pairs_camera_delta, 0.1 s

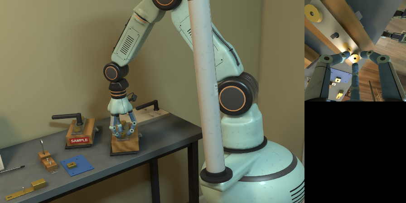R -117 121 1332, 6 94 35, 42 29 -86, 31, tips 0 -23 147, 20 12 146, -21 12 146. Base. Camera 654, -6 -94 -35

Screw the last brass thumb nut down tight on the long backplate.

position x=+0 y=+3 z=+1 rotation rx=-1.6 ry=-24.3 rz=-9.0 grip=+1 index index_x=+0 index_y=+0 index_z=+0 middle middle_x=+0 middle_y=+0 middle_z=+0 | base forward=+0 left=+0 turn_left=+0.0
